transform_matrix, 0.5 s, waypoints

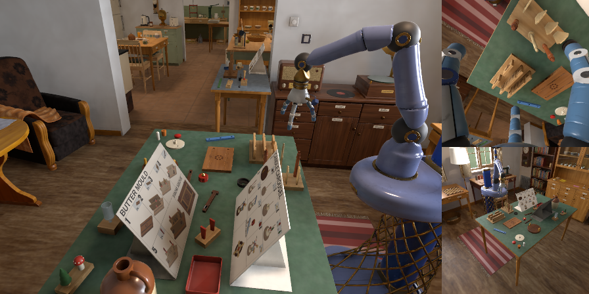R 417 -225 313, -3 -8 -100, 100 -2 -3, 142, tips 0 -82 147, 71 41 147, -71 41 147. Base. Camera 796 891 801, -4 -87 -49, -100 4 1
matrix: 0.022 0.999 -0.028 0.417 0.997 -0.024 -0.076 -0.225 -0.077 -0.027 -0.997 0.313; gripper: 0.142; thumb: 0.000 -0.082 0.147; index: 0.071 0.041 0.147; middle: -0.071 0.041 0.147
base: 0.000 0.000 0.000

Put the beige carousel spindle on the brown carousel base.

matrix: 0.368 0.930 -0.001 0.451 0.930 -0.368 -0.001 -0.203 -0.001 0.000 -1.000 0.265
